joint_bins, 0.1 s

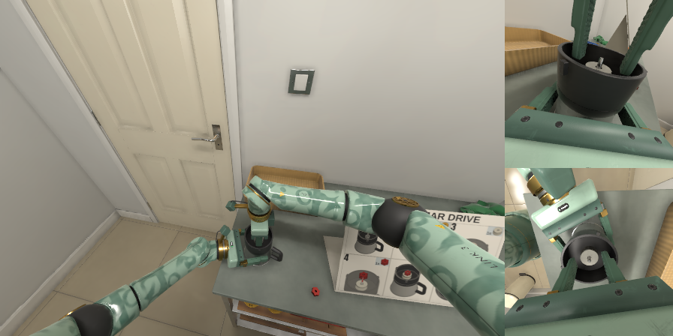R joints 69 10 -90 83 -145 101 130, 429 0 122, 0 -1 -100, 100 6 0, 46. L joints 22 20 -49 68 139 -45 81, 431 -7 51, 27 -94 -20, -96 -28 1, 94. Torso joints 422. Base. Head 3 40. Camera 125 5 669, 76 4 -64, 5 -100 0

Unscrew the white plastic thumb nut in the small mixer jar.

125 127 129 126 125 128 138 107 128 128 128 128 128 128 128 195 128 128 128 128 128 128
